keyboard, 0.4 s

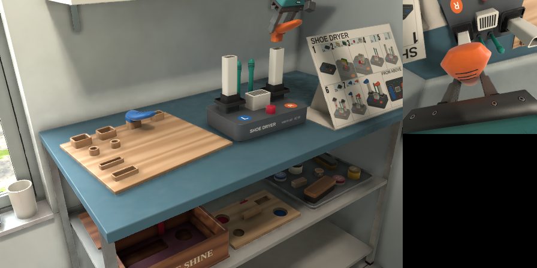R 234 176 1168, -28 86 44, -85 -1 -52, 42. Camera 471, -1 41 91, 100 3 0

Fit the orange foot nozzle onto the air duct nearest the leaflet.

> f5 x10
